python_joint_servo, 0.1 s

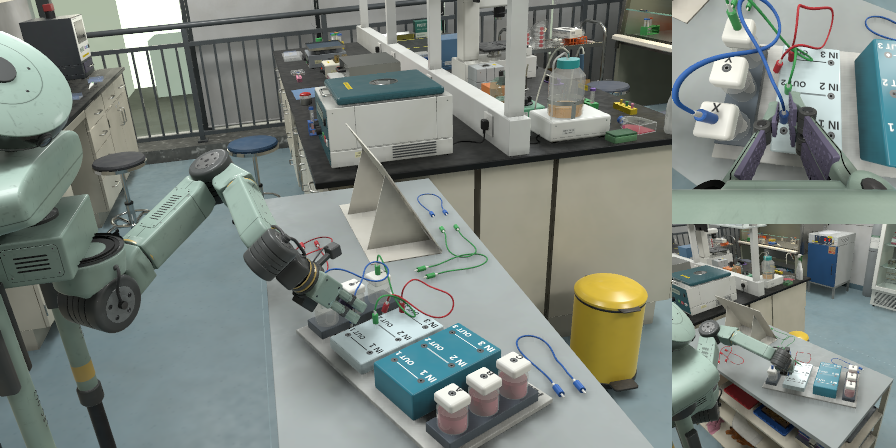R joints -54 110 82 133 110 97 -110, 694 -13 95, 58 33 -74, 50 -87 0, 11. Torso joints 619. Base. Camera 572 -1056 750, 9 91 -41, 99 -14 -8
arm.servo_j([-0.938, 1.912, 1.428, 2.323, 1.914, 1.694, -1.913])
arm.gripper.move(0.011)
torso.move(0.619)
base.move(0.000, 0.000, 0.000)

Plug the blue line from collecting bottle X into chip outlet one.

arm.servo_j([-0.932, 1.909, 1.438, 2.336, 1.920, 1.697, -1.931])
arm.gripper.move(0.009)
